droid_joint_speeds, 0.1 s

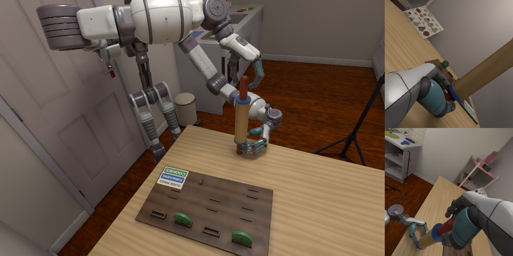R joints 119 21 -100 98 75 -65 62, 701 128 402, -2 -1 -100, 93 36 -2, 46, tips 22 25 153, 34 91 155, 9 91 155. L joints 35 19 -7 65 105 -76 -4, 701 137 69, -37 -92 -11, -93 37 0, 23, tips 22 -36 153, 30 -80 155, 6 -80 155. Torso joints 554. Base. Camera 1195 -381 773, -68 36 -64, 55 83 -11

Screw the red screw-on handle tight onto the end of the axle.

[-0.29, 0.16, 0.31, -0.22, 0.74, 0.41, -2.11, 0.62, 0.000, 0.000, 0.000, 0.000, 0.000, 0.000, 0.000, 0.000, 0.000, 0.00, 0.00, 0.00, 0.00, 0.00, 0.00, 0.00, 0.93, 0.000, 0.000, 0.000, 0.000, 0.000, 0.000, 0.000, 0.000, 0.000, 0.000, 0.000, 0.000, 0.00]
